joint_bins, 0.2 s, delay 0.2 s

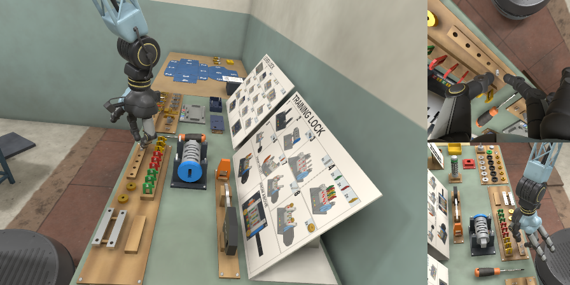R joints 9 38 24 121 -25 27 -89, 593 119 55, -3 5 -100, -52 85 6, 19, tips 0 -22 176, 30 124 157, 0 20 178, -30 122 159. Torso joints 518. Camera 637 -550 487, 24 80 -54, 97 -21 12

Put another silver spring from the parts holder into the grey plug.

126 131 126 128 126 125 129 32 128 128 128 128 128 128 128 128 128 128 128 128 128
